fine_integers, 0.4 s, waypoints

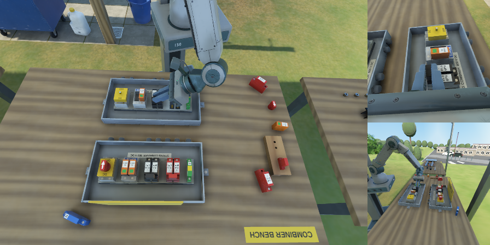R 497 -247 87, -25 -76 -60, -95 31 0, 10. Base. Camera 862 -293 606, -42 18 -89, 31 95 5
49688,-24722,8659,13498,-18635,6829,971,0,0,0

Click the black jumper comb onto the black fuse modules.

49724,-24693,7593,13514,-18646,6836,19,-7,-1,0
